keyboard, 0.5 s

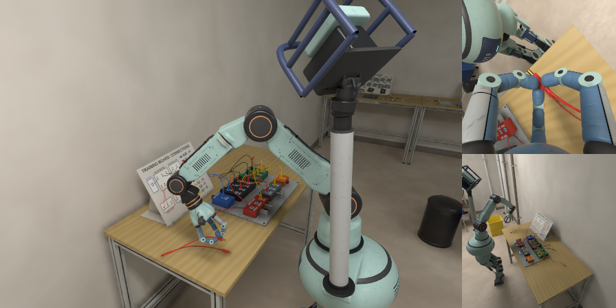R -45 691 847, 54 82 -18, -78 57 27, 8, tips 0 -10 131, 12 5 133, -12 6 133. Base. Camera 1661, 0 39 92, 100 0 0

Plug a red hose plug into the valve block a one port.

> x4 middle 0 1 1 B -27 38 0.0
